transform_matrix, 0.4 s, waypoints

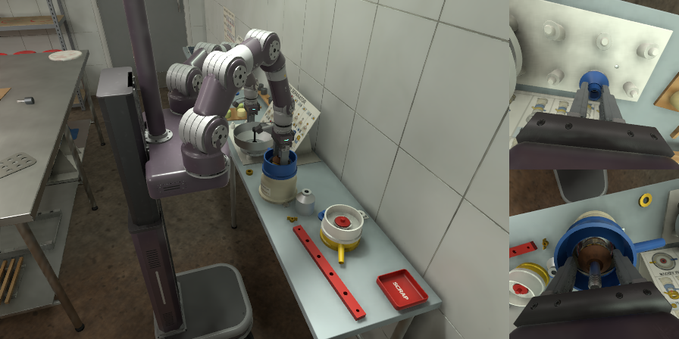R 383 46 975, 0 -1 -100, 0 100 -1, 68. L 414 552 864, 0 0 -100, 1 100 0, 24. Base. Camera -42 -945 1688, 25 77 -58, 95 -30 1
right matrix: -1.000 0.003 -0.004 0.383 0.003 1.000 -0.011 0.046 0.004 -0.011 -1.000 0.975; gripper: 0.068
left matrix: -1.000 0.005 0.002 0.414 0.005 1.000 0.001 0.552 -0.002 0.001 -1.000 0.864; gripper: 0.024
base: 0.000 0.000 0.000

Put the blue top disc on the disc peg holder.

right matrix: -1.000 0.003 0.002 0.382 0.003 1.000 -0.005 0.046 -0.002 -0.005 -1.000 0.975; gripper: 0.057
left matrix: -1.000 0.005 0.002 0.414 0.005 1.000 0.001 0.552 -0.002 0.001 -1.000 0.863; gripper: 0.061
